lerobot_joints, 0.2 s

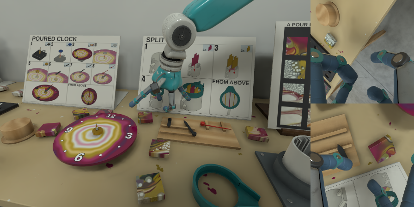R joints 87 64 -108 104 77 -48 77, 492 -300 931, 25 1 -97, 95 -22 24, 34, tips 0 -27 112, 96 0 108, 0 20 111, -95 0 110. L joints 37 37 -30 120 37 -99 87, 481 203 1006, 50 -9 -86, -74 -57 -36, 32, tips 0 26 122, 19 0 91, 0 -20 123, -19 0 91. Torso joints 525. Base. Head -34 27. Camera 152 -51 1148, 74 -49 -45, -55 -83 0
{"right_j1.pos": 86.6, "right_j2.pos": 63.6, "right_j3.pos": -108.0, "right_j4.pos": 104.0, "right_j5.pos": 77.4, "right_j6.pos": -48.2, "right_j7.pos": 76.8, "right_grip.pos": 27, "right_thumb_x.pos": 0.0, "right_thumb_y.pos": -27.3, "right_thumb_z.pos": 111.7, "right_index_x.pos": 96.4, "right_index_y.pos": 0.0, "right_index_z.pos": 108.4, "right_middle_x.pos": 0.0, "right_middle_y.pos": 20.5, "right_middle_z.pos": 111.4, "right_ring_x.pos": -94.5, "right_ring_y.pos": 0.0, "right_ring_z.pos": 110.1, "left_j1.pos": 36.6, "left_j2.pos": 37.0, "left_j3.pos": -30.0, "left_j4.pos": 120.3, "left_j5.pos": 36.5, "left_j6.pos": -99.4, "left_j7.pos": 87.2, "left_grip.pos": 26, "left_thumb_x.pos": 0.0, "left_thumb_y.pos": 25.9, "left_thumb_z.pos": 122.2, "left_index_x.pos": 19.4, "left_index_y.pos": 0.0, "left_index_z.pos": 91.0, "left_middle_x.pos": 0.0, "left_middle_y.pos": -19.9, "left_middle_z.pos": 122.9, "left_ring_x.pos": -19.4, "left_ring_y.pos": 0.0, "left_ring_z.pos": 91.0, "t1.pos": 524.8, "forward.pos": 0.0, "left.pos": 0.0, "turn_left.pos": 0.0, "pan.pos": -33.5, "tilt.pos": 27.0}

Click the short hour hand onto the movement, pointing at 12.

{"right_j1.pos": 85.1, "right_j2.pos": 61.5, "right_j3.pos": -107.4, "right_j4.pos": 93.7, "right_j5.pos": 93.8, "right_j6.pos": -53.2, "right_j7.pos": 55.2, "right_grip.pos": 21, "right_thumb_x.pos": 0.0, "right_thumb_y.pos": -22.4, "right_thumb_z.pos": 111.3, "right_index_x.pos": 96.2, "right_index_y.pos": 0.0, "right_index_z.pos": 108.3, "right_middle_x.pos": 0.0, "right_middle_y.pos": 17.9, "right_middle_z.pos": 111.5, "right_ring_x.pos": -96.2, "right_ring_y.pos": 0.0, "right_ring_z.pos": 108.5, "left_j1.pos": 36.6, "left_j2.pos": 37.0, "left_j3.pos": -30.0, "left_j4.pos": 120.2, "left_j5.pos": 36.5, "left_j6.pos": -99.4, "left_j7.pos": 87.2, "left_grip.pos": 25, "left_thumb_x.pos": 0.0, "left_thumb_y.pos": 24.9, "left_thumb_z.pos": 121.5, "left_index_x.pos": 19.9, "left_index_y.pos": 0.0, "left_index_z.pos": 91.4, "left_middle_x.pos": 0.0, "left_middle_y.pos": -19.8, "left_middle_z.pos": 122.4, "left_ring_x.pos": -19.9, "left_ring_y.pos": 0.0, "left_ring_z.pos": 91.4, "t1.pos": 524.7, "forward.pos": 0.0, "left.pos": 0.0, "turn_left.pos": 0.0, "pan.pos": -33.4, "tilt.pos": 27.0}
